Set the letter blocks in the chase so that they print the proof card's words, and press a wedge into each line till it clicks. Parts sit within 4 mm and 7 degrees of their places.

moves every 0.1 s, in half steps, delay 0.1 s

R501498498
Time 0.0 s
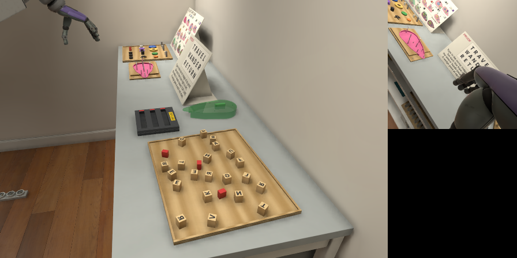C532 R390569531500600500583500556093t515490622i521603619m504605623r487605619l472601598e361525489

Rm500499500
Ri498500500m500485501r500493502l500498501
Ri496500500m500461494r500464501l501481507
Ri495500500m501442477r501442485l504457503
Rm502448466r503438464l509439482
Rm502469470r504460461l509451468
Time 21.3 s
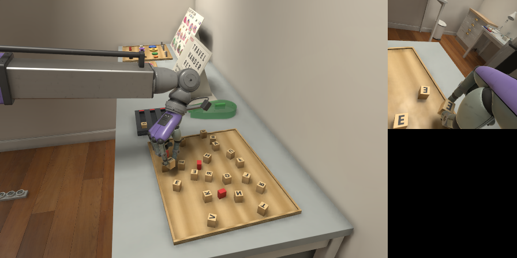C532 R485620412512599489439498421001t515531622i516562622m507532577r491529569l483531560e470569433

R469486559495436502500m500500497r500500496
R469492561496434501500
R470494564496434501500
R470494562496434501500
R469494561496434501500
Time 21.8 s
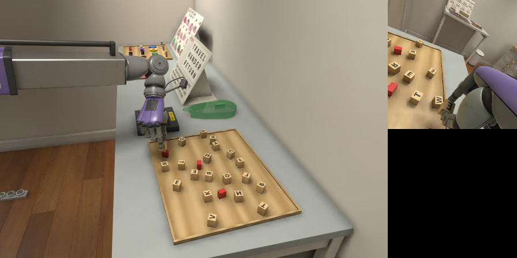C532 R477618429515599492493493400001t515531622i516562622m507532574r492529567l483531559e446568448

R469494561496432499500
R469496561496434499500
R469498559497434497500
R471498560497434497500
R469498559497434497500
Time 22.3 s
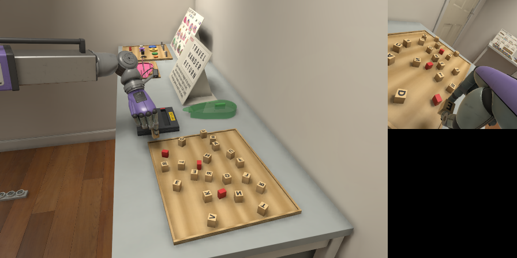C532 R470618445519598498551489415001t515531622i516562622m507532574r492529567l483531559e423568453

R469500559497434497500
R471500560499434496500
R472500558499434496500
R472498558499432496500
R471500560502434494500
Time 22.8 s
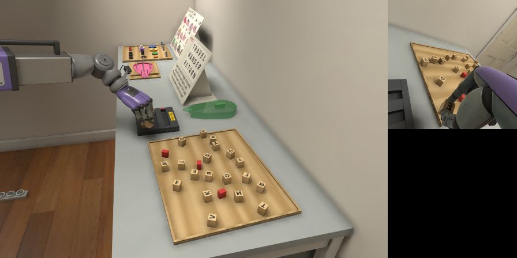C532 R462618462520598507590484459001t515531622i516562622m507532574r492529567l483531559e407569450

R471502560502434494500
R472504556501436496500
R476508551503438497500
R481512542503448497500
R488516528503462497500
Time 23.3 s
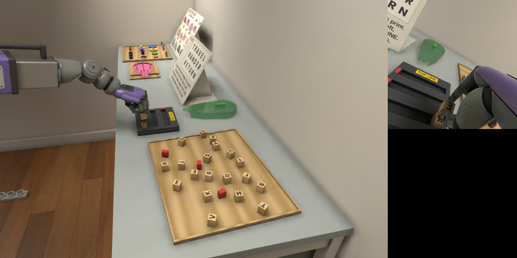C532 R455620477518597517597480512001t515531622i516562622m507532574r492529567l483531559e401572445

R493516514503476499500
hold
R500500500504498501500
hold
hold
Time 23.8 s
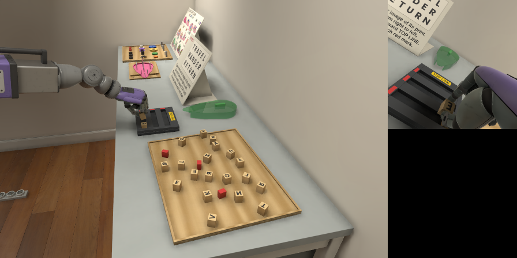C532 R454622479516597520595480522001t515531622i516562622m507532574r492529567l483531559e401574444

hold
hold
R499500497
hold
R501500498
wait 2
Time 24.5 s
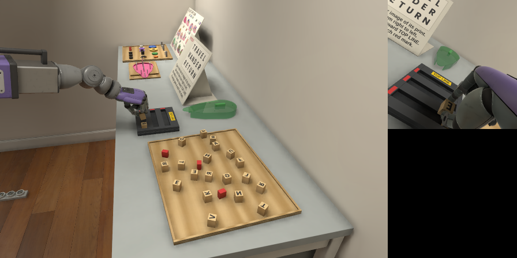C532 R454622479516597520595480522001t515531622i516562622m507532574r492529567l483531559e402574444

hold
R499500497
R499504497
R501510496498502499500
R501510496
R499510497
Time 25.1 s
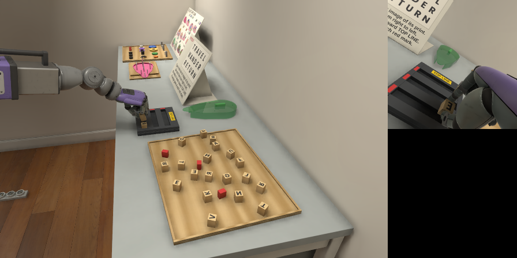C532 R454624479516597519596480521001t515531622i516562622m507532574r492529567l483531559e402576444

R499510497499500502500
R501512498
R501510498
R498508499
R496506499
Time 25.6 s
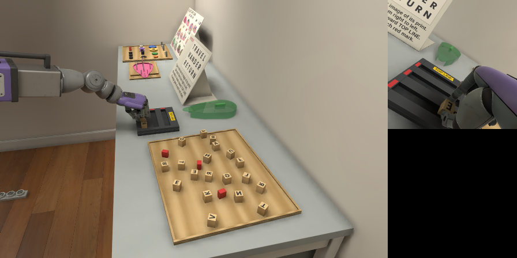C532 R454627479516597519596480521001t515531622i516562622m507532574r492529567l483531559e402578444

R497502497
R495500496
R499502497497502508500
R504506499495502520500
R510506501495500526500
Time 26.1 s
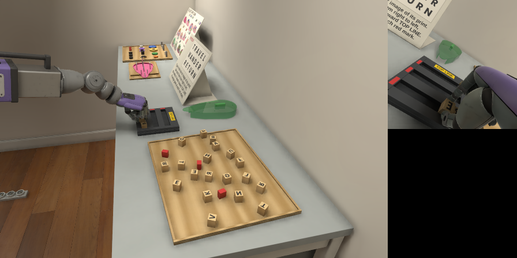C532 R454629478510598517597487521000t515532622i516563622m507532574r492529567l483531559e404577445

R510506501495498526500
R508506496496500518500
R504502493497500508500
R500500494
R499500496
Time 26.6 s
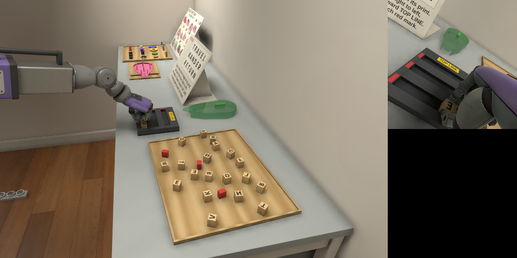C532 R455630478497599514598500521001t515532622i516563622m507532574r492529567l483531559e411575446

hold
hold
Rt501506498i501493499m500500499
Rt500502499i500497499r500500499
Rt500499500i500501500m500500501r500500501
Rm500500501r499500500
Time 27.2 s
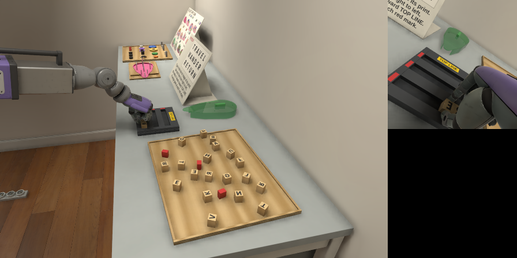C532 R455630478497599514598500522001t515531622i516563622m507532573r492529567l483531559e411576446

Rt500499500i500501500r500500499
Rt500499500i500501500r500500499
Rt500498500i500503500
Rt500497500i500503500
Rt500497500i500503500m500500502r500500501l500500502
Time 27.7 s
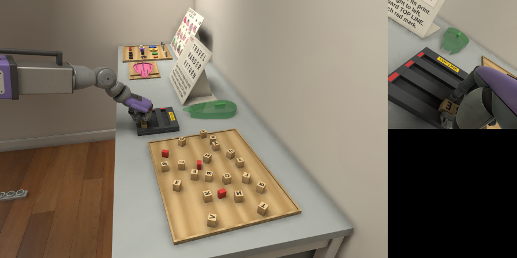C532 R455630478497599514598500521005t515529622i516566623m507532574r492529567l483531559e411576446

Rt500496500i499503500m500502505r500501506l500501504
Ri499503500m500502506r500501507l500500505
R501480496r500501506l500500506
R505458491500502500500m500501503r500502505l500501508
R521448463498506499500m499501503
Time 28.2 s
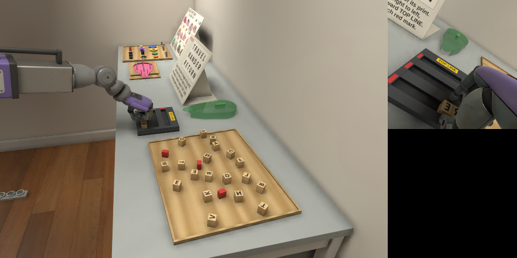C532 R456627477497599514598500521012t515525622i515570623m507534580r492530575l483531566e411572446

R541452429496510499500m499501503
R558462404494514500500m500501503r499500501
R567472392492516499500m500501503l500501502
R568486388492516499500m500501503
R569494384492518499500m500501503
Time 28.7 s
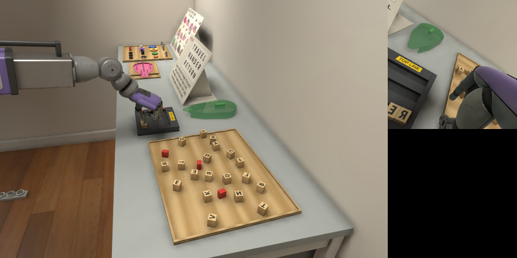C532 R470618454499600509600500509013t515525622i515570623m506536585r491531578l482532570e421565431

R568506386490518499500
R568514388490518499500
R565522395492516499500
R561526402492514499500
R548524421494512500500
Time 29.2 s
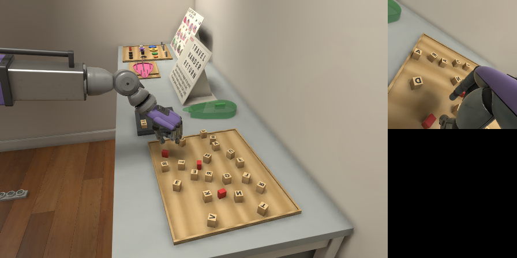C532 R486621429500600503600500496013t515525622i515570623m507536587r491531579l482532570e433567418

R534518444496508501500
R517510468496504499500
hold
hold
R500498500
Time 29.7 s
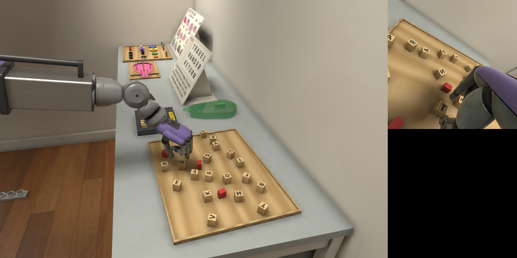C532 R492625419500600500600500491013t515525622i515570623m507536587r491531579l482532570e441570410

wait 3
R498498499
hold
hold
R502518501500502500500t500501500i500502500
R506534500t500505500i500499500
R504534499
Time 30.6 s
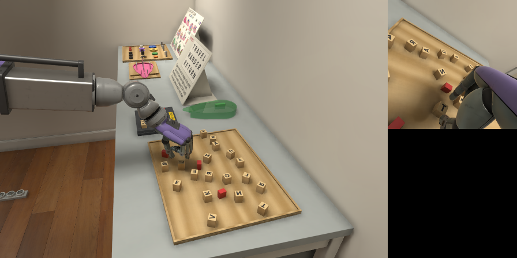C532 R493627419500600500600500490013t515525622i515571623m507536587r491531579l482532570e442573411

R501520498t500505500
R499508497t500504500i500498500
Rt500504500
Rt500504500
Rt500504500i500498500
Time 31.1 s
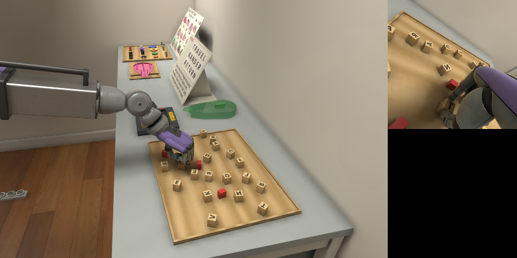C532 R494632419500600500600500490005t515532622i515568623m507536587r491531579l482532570e442576411

Rt500504500
Rt500504500i500498500
R500500500t500502499
Rt501506497i501494499m500498496r501499496l501499497
hold
Rt500508498i501492499m500498496r500499496l502499496
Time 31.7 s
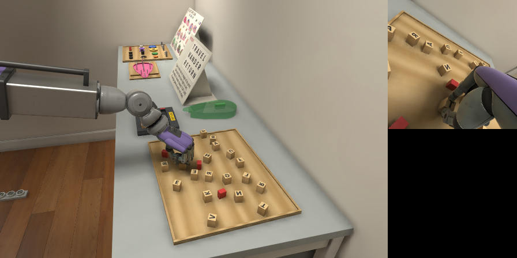C532 R494632419500600500600500490000t515536621i515567623m507535584r492531576l482531568e442576411

R498494499m500498496r500499496l502499496
R498474499t500507498m500498496r500499496
R495452502t501507498i501492499m500499496r500499496l501499496
R481440525501496498500t501508497m500499496r500499496
R464442555500490494500m500499496r500499496
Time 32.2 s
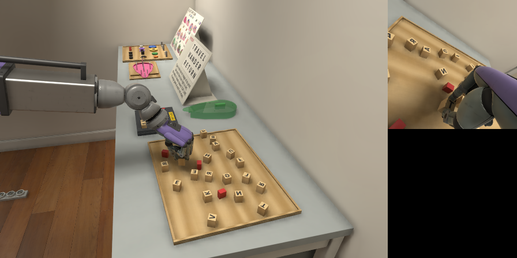C532 R492624421501600500600499491000t515535622i515566623m507533578r492529571l484530562e440570412

R446458583501486492500m500499496r500499496l500501498
R435478598501486492500
R430490605501486492500m500500497r500500496
R430494607501484490500
R429496609501482490500
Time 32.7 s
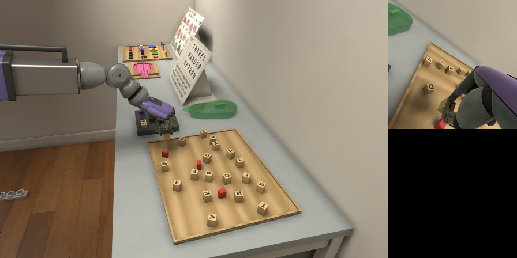C532 R476618446509600500600491504000t515535622i515566623m507532574r492529568l483531559e422566429

R427500608501484492500
R430500607503484492500
R430502607503484491500
R434506600503484491500
R442510588503486492500
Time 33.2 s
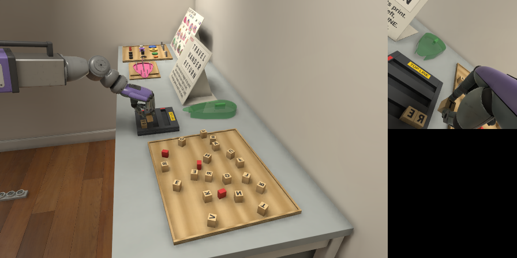C532 R458618474518598503597482518000t515535622i515566623m507532573r492529567l483531559e404569448

R457518565504490495500
R471522541503492497500
R487516519
hold
hold
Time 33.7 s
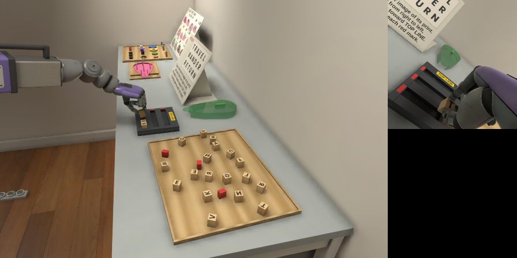C532 R452623484520598505595479523000t515535622i515566623m507532573r492529567l483531559e398574454

hold
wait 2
R499498496
Rt502508497i501494499r500500497l501500500
R501498496
hold
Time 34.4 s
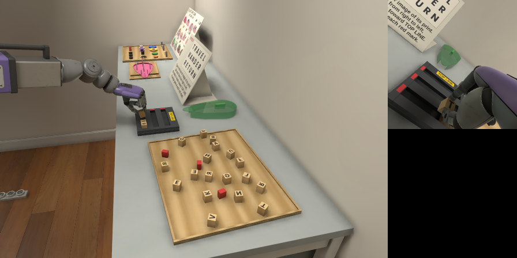C532 R452623484520598505595479523000t515535622i515566623m507532573r492529567l483531559e399573454

hold
hold
R499500497
R499504497498500499500
R501508498
R500510500498500499500
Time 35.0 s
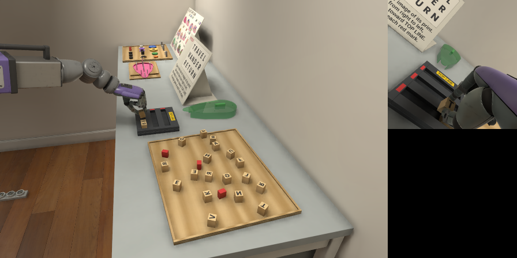C532 R452623484520598504595479524000t516535622i515566623m507532573r492529566l483531558e399574454

R500510500498500499500
R501510498498500499500
R501510498
R499510497
R499508497
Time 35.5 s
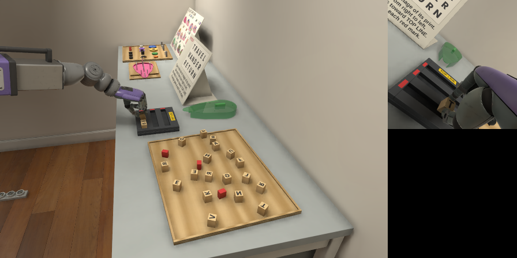C532 R452626484521598503595479524000t516535622i515566623m507532573r492529566l483531558e399577455

R497506497
R495504496
R495502496499500502500
R501502498496500511500
R506502500495500521500
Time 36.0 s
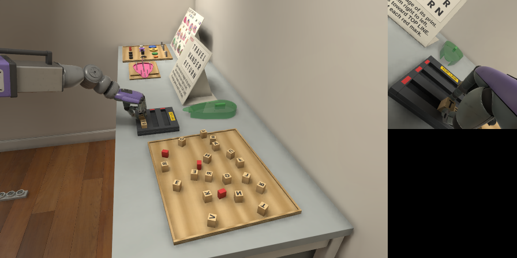C532 R451628483519598503595481524000t516536622i515566623m507532573r492529566l483531558e399577455

R510506501495500526500
R508506501496500524500
R506502496497500514500
R503502492498500506500
R501502492
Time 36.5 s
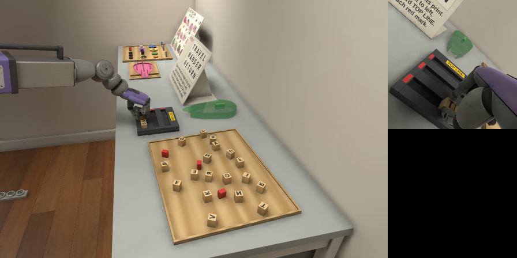C532 R453630483502600499597498524000t516536622i515566623m507532573r492529566l483531558e407575457

hold
hold
hold
Rt500504499i500496499r500500499
Rt499500500i500501500r500500501l499500500
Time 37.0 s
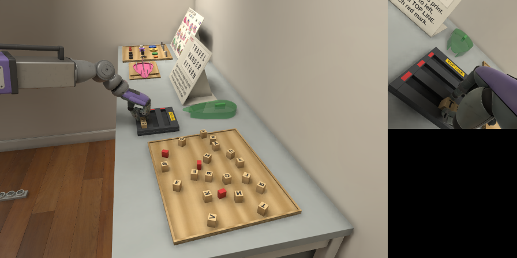C532 R453630483502600498597498524000t516536622i515566623m507532573r492529566l483531558e408575457

Rt500499500r499500500l499500500
Ri500501500r500500499l501500500
R501500498t500499500i500501500r500500499l501500500
Rt500499500i500501500
Rt500495500i500505500m500500501r500500501l500500501
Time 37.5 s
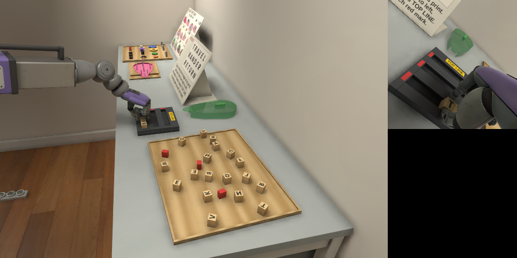C532 R453631483502600498597498524002t516534622i515568623m507532573r492529567l483531558e408575457

Rt500492500m500500505r499501504l500499504
Rt500492500i500503500m500500507r499501506l500501508
Ri499500500m500503509r499501506l500501506
Ri500498500r500502505l500501504
Rm499503505r500501503l500500502
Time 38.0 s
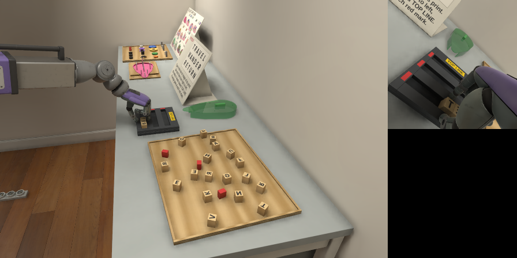C532 R453630483502600498597498524012t515525622i515572623m507534582r491530574l483531564e408575457

R499488497r500501503l500501502
R499470497500504500500m500501503r500501503l500501505
R504460501500518500500m500501502
R510464508500536500500r500500501
R516472514502548501500
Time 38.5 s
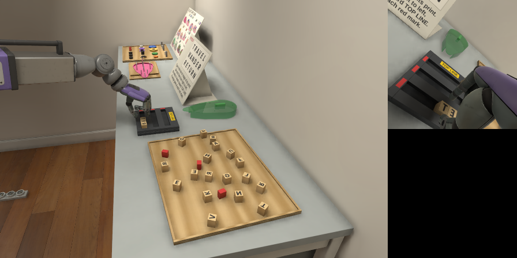C532 R454624484502600498599499512013t515525622i515570623m506536586r492532578l482532570e408570460

R521478520502554501500
R526482522500558500500
R526486524500558500500l500501501
R528486524500560500500
R528486524500560500500
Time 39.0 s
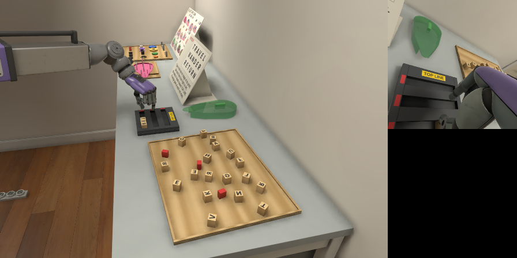C532 R460620489500600499592499462013t515525622i515570623m506536586r492531579l482532570e415567479

R526488524500556500500
R525490521500552500500
R521490518502544501500
R515492511502534501500
R509494505500520500500
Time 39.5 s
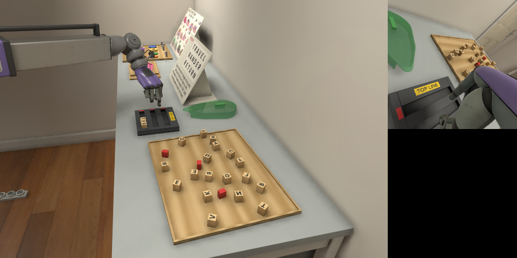C532 R466618495500600500568500426013t515525622i515570623m506536586r492531579l482532570e427565494

R504496501500508500500
R501496498500502500500
hold
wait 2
B501495500
B504485500
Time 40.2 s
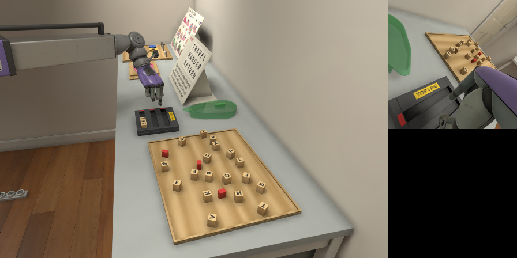C532 R466618495500600500565500424013t515525622i515570623m506536586r492531579l482532570e429565495

B506474500
B508465500
B510457500
B513449500
B514442500
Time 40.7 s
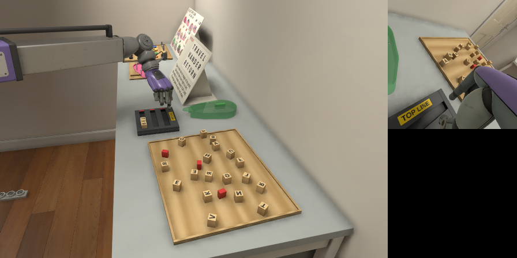C532 R480618483500600500565500424013t515525622i515570623m506536586r492531579l482532570e444565481

B515437500
R499498497 B515435499
B516433499
B516435500
B515437500
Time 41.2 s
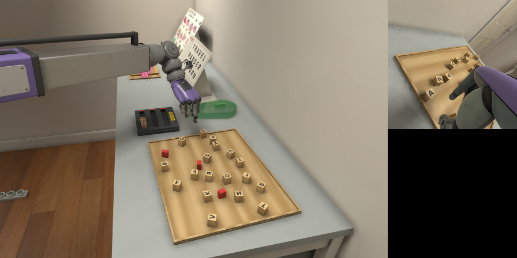C532 R503618462500600500565500424013t515525622i515570623m506536586r492531579l482532570e465565462

B514441500
B512448500
B511455500
B509463500
B506473500
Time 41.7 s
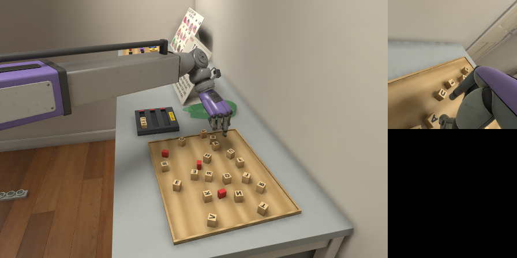C532 R527618440500600500565500424013t515525622i515570623m506536586r492531579l482532570e490565439

B504485500
B502494500
hold
hold
hold
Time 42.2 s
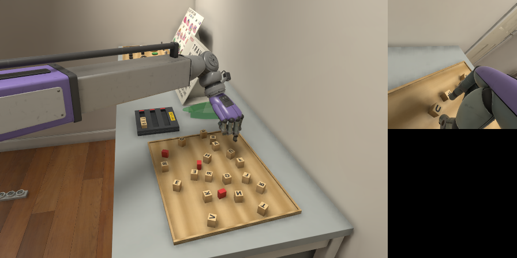C532 R531618436500600500565500424013t515525622i515570623m506536586r492531579l482532570e493565436

hold
R501512498
R501526498
R501534496
R499530496
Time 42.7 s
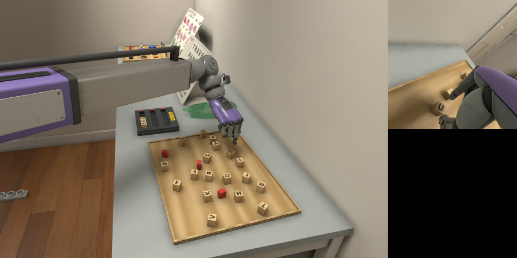C532 R532622436500600500565500424013t515525622i515570623m506536586r492531579l482532570e494569436

R499518496
hold
hold
hold
R506516489t500503500i500494499
R511534480t499505500i500492499
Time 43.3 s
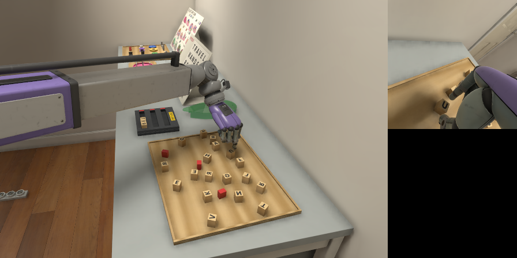C532 R532625436500600500565500424013t515525622i515570623m506536586r492531579l482532570e494572436

R508532484i500494499
R503520492t500504500i500499500
Rt500504500i500500501
R499502497t500505500
Rt500505500i500498500
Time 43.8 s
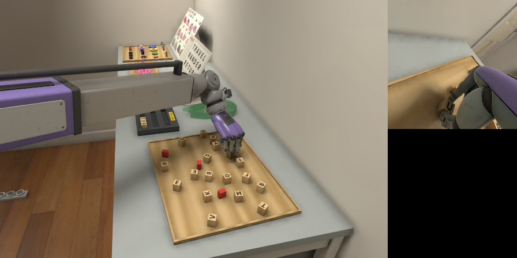C532 R533632433500600500565500424004t515531622i515565623m506536586r492531579l482532570e495577434

Rt500502499i500498500
Rt501506498i501493499m500499498r500499497l500500498
Rt501507497i501492498m500498496r500499496l501499496
Rt501508497i501492498m500498496r500499496
Rm500498496r500499496l501499496
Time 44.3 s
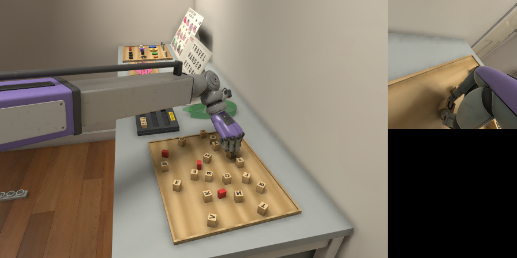C532 R533632433500600500565500424002t515533622i516564622m506535584r492531576l482532567e495577434

Rt501508498m500498496r500499496l501499496
R499482497m500499496r500499496
R499458497m501499496r500499496l501500496
R482442509501494498500m501499496r500499496
R451440532499482497500m500499496r500499496l501500497
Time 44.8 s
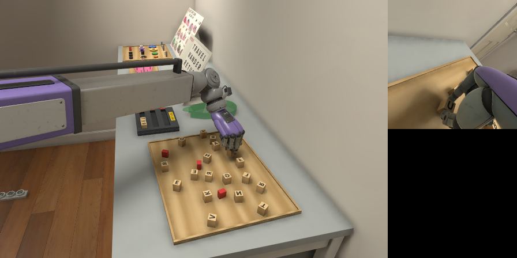C532 R533628433500600500565500424001t515533622i516563622m506533579r492529571l483531562e495574434

R420450555497468497500
R398470569496460494500m500500497r500500497
R386486575494458494500
R383492576496458492500
R382494578498456493500
